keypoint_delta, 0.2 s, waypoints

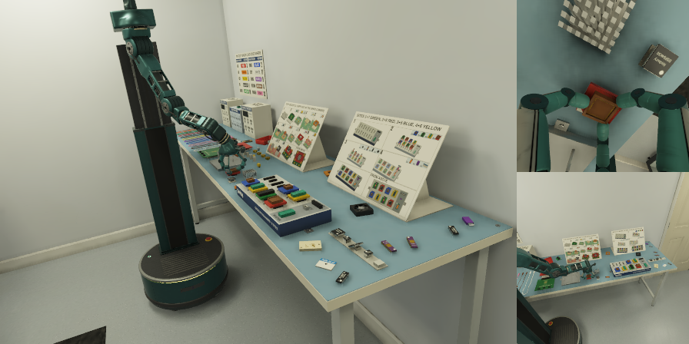R -179 496 1505, 0 100 0, -94 0 -33, 43, tips 0 -30 136, 26 15 136, -26 15 137. Base. Camera 509, -4 32 95, 99 11 0

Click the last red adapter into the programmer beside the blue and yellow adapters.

R502469501486499495513499504t500501500i494497498m506497498
